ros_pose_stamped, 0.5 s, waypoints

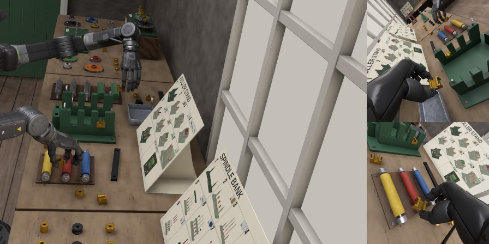R 485 -175 80, 3 5 -100, 62 78 6, 28, tips 20 33 125, 23 67 127, 4 84 125, -12 84 122, -28 87 109. L 576 333 157, 1 -11 -99, -27 96 -11, 27, tips 18 -33 126, 23 -67 127, 4 -84 125, -12 -85 122, -27 -87 109. Base. Camera 856 -1422 918, -1 90 -45, 98 9 15
right_pose: {position: {x: 0.4847, y: -0.1751, z: 0.0796}, orientation: {x: 0.327, y: 0.945, z: 0.029, w: 0.004}}
right_gripper: {position: 0.0276}
right_thumb: {thumb_x: 0.0201, thumb_y: 0.0330, thumb_z: 0.1254}
right_index: {index_x: 0.0228, index_y: 0.0672, index_z: 0.1273}
right_middle: {middle_x: 0.0041, middle_y: 0.0840, middle_z: 0.1255}
right_ring: {ring_x: -0.0124, ring_y: 0.0842, ring_z: 0.1219}
right_little: {little_x: -0.0280, little_y: 0.0871, little_z: 0.1091}
left_pose: {position: {x: 0.5759, y: 0.3334, z: 0.1567}, orientation: {x: 0.137, y: -0.989, z: 0.056, w: 0.002}}
left_gripper: {position: 0.0274}
left_thumb: {thumb_x: 0.0181, thumb_y: -0.0332, thumb_z: 0.1255}
left_index: {index_x: 0.0226, index_y: -0.0669, index_z: 0.1274}
left_middle: {middle_x: 0.0041, middle_y: -0.0843, middle_z: 0.1251}
left_ring: {ring_x: -0.0125, ring_y: -0.0846, ring_z: 0.1217}
left_little: {little_x: -0.0275, little_y: -0.0868, little_z: 0.1093}
base: {forward: 0.0000, left: 0.0000, turn_left: 0.000}

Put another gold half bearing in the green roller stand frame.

right_pose: {position: {x: 0.4728, y: -0.0584, z: 0.1156}, orientation: {x: 0.160, y: 0.985, z: 0.069, w: -0.006}}
right_gripper: {position: 0.0128}
right_thumb: {thumb_x: 0.0219, thumb_y: 0.0499, thumb_z: 0.1200}
right_index: {index_x: 0.0213, index_y: 0.0523, index_z: 0.1232}
right_middle: {middle_x: 0.0041, middle_y: 0.0838, middle_z: 0.1255}
right_ring: {ring_x: -0.0124, ring_y: 0.0844, ring_z: 0.1219}
left_pose: {position: {x: 0.5092, y: 0.3311, z: 0.1659}, orientation: {x: 0.147, y: -0.982, z: 0.118, w: 0.011}}
left_gripper: {position: 0.0129}
left_thumb: {thumb_x: 0.0207, thumb_y: -0.0518, thumb_z: 0.1192}
left_index: {index_x: 0.0208, index_y: -0.0485, index_z: 0.1220}
left_middle: {middle_x: 0.0041, middle_y: -0.0845, middle_z: 0.1251}
left_ring: {ring_x: -0.0124, ring_y: -0.0843, ring_z: 0.1217}
left_little: {little_x: -0.0279, little_y: -0.0861, little_z: 0.1093}
base: {forward: 0.0001, left: 0.0000, turn_left: 0.000}
